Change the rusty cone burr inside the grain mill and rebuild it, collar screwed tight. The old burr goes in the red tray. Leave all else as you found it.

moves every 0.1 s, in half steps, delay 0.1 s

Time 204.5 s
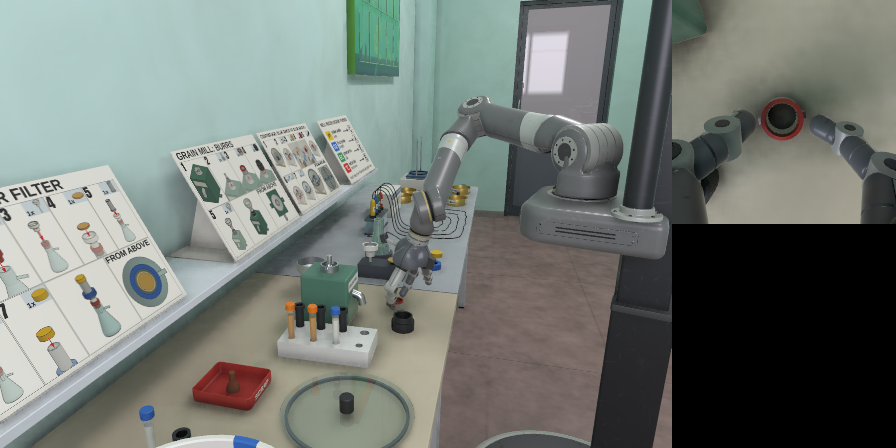C516 R541642561476595518560500580044t500464675i530625657m500532678r470625657e606525618

Rt500504500m500496500
R498502501t500504500m500496500
Rt500499500m500499500
Rt500503499i500498501m500494498r500498501
Rt500508498i500494505m500486496r500495505
Rt500513496i500493506m500480493r500493506
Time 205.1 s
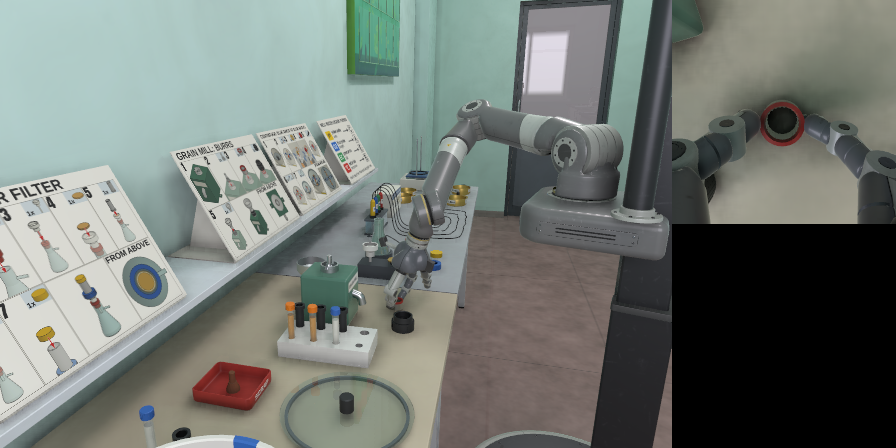C516 R541643561476595518560500580036t500468675i530623658m500527678r470623658e606527618

R500498500i500492506r500492506
R500490500t500513497i500492506m500481494r500492506
R499478498i500492506r500492506
R496454498i500492505r500492505e508462497
R488432496i500492505r500492505e507446493
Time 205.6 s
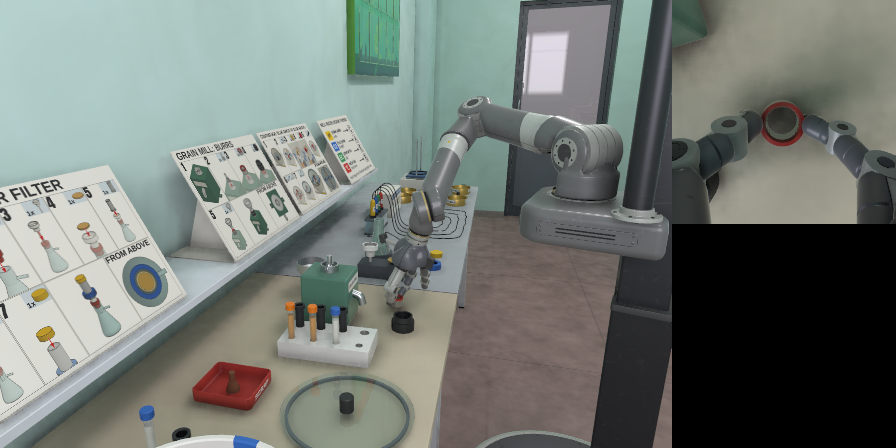C516 R541640561475595518560500580033t500469675i530612667m500526677r470612667e606525618

R475418495500498500500i500492505r500492505e503436486
R464414493i500492505r500492505e500436481
R455414489500496500500i500492504r500492504e495442477
R449416488500494500500e492448477
R446420490499492498500i500495502r500496502e490458478
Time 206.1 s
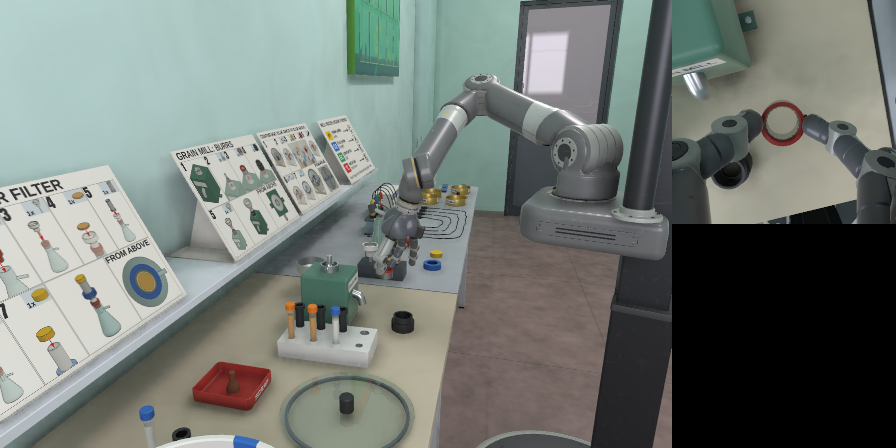C516 R532617559475595518558500582033t500469675i530599674m500526677r470599674e607508614

R443428490499490498500i500496502r500496501e484474479
R436440487500492500500e475484480
R427452483501492502500e463492476
R417460480501494502500e452502474
R416468481500496500500
